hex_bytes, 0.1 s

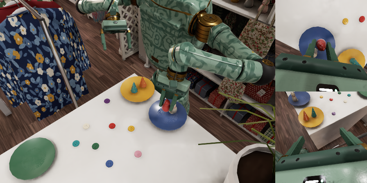R -107 598 803, 14 63 -76, -93 -18 -32, 110. L 99 640 486, -20 93 -31, -86 -2 50, 32. Camera 729, -1 75 66, 100 2 0

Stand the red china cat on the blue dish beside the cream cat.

8008008008008008000007B28068B1800800800C0C
